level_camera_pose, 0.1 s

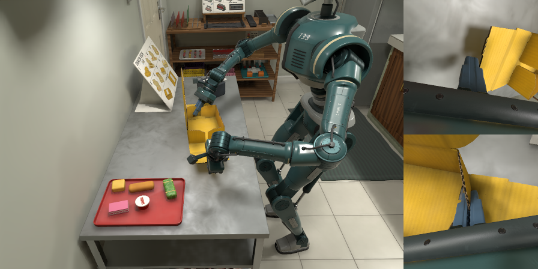R -59 709 1170, -54 73 -41, -51 9 85, 2. L 6 691 765, -16 86 49, -9 -51 86, 0. Base. Camera 1533, -2 58 81, 100 4 0
R485677543446573459449509585002 L502673441484586549491449586000 B500500500

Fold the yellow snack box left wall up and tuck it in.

R486680543446573459449510585000 L501678443484586549491450586000
